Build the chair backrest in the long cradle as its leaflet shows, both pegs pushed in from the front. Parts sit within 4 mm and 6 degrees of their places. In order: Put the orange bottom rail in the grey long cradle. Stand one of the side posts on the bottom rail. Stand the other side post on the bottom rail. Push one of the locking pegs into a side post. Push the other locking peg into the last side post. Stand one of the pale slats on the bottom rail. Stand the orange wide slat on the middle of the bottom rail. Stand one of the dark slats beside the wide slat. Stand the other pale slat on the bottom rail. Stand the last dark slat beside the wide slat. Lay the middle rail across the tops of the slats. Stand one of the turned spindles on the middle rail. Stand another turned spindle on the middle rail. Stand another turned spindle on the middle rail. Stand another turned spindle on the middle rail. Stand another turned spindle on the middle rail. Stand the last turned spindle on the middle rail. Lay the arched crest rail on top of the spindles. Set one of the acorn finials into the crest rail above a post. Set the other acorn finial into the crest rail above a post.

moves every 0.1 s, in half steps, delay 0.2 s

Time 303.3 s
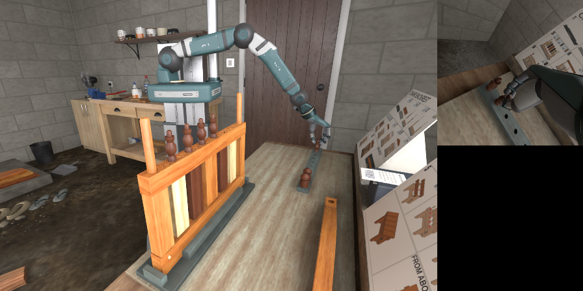C520 R618584490500600500599500484012t515532625i521559626m504558627e529468501

Rt501515495i500495497m500495498
Rt501512497i500496499m500496499
Rt501510497
Ri499495498
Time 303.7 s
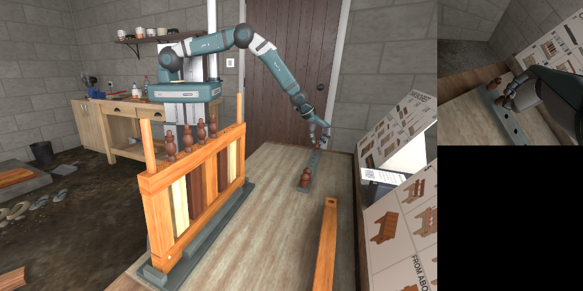C520 R618584490500600500599500484010t515533624i522558625m504558626e529468501

Rm501495498
hold
R500494500
R498470500
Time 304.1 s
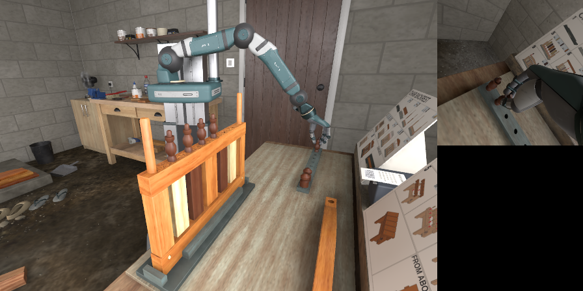C520 R618584490500600500599500484010t516533624i521558625m504558626e529468501

R489444492500502500500
R459434462502510502500
R428438432505518507500
R412444416505522509500
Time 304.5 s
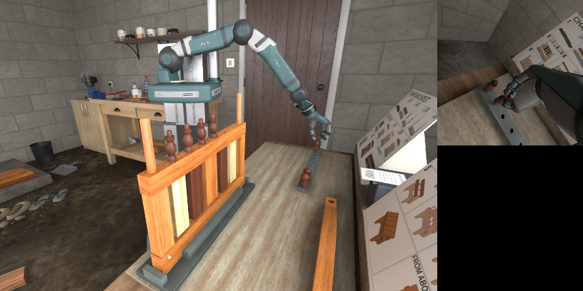C520 R617577489500600500599500483010t516533624i521558625m504558626e525459500

R407446411505524509500t500511497i499494498m500494497
R405446409505526509500t500512497i499493498
R405446407505526509500t500513496m500493497
R405448407505526509500
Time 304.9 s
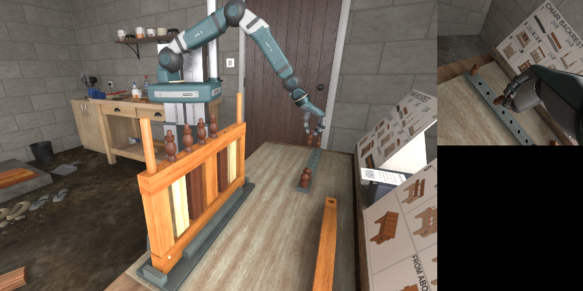C520 R598565472495600504594506467010t516533624i521558625m504558626e515443492

R405448407505528509500
R403446407507528507500
R403446407507530507500
R401448406507530507500
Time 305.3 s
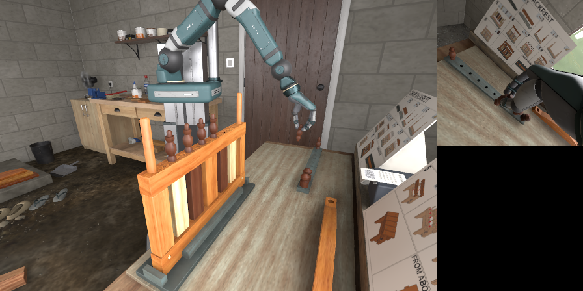C520 R579553453492599510586512450009t516534624i521558625m504558626e502431485

R402448404507530507500
R402448404507532507500
R402446404507532507500
R401446406507532505500
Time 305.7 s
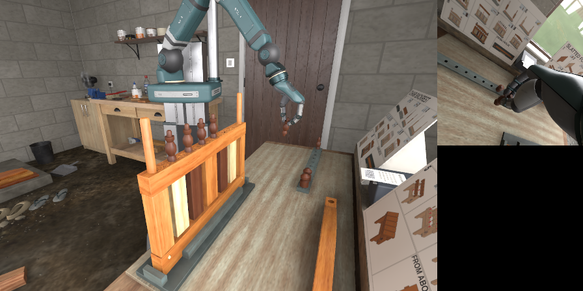C520 R559542435490598517572518433009t516534624i521558625m504558626e489423481

R399446406507532505500
R397448408504530503500t499512496i500492497
R395448410500528500500
R390448417492522497500
